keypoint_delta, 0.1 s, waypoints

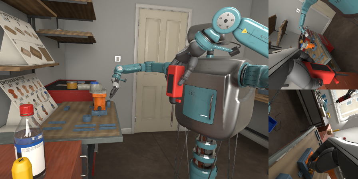R -161 275 1135, -41 90 -10, 24 0 -97, 0, tips 15 40 124, 17 52 126, 6 43 69. L 145 68 545, -39 91 -12, 38 3 -93, 36, tips 16 -21 124, 21 -72 125, 5 -72 126. Base. Camera 392, 1 19 98, 100 -3 0

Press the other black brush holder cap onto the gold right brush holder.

R500500499t500503499i500496499m500500500 L501499500494500514506501486t502473492i498520494m501507498 B496451460
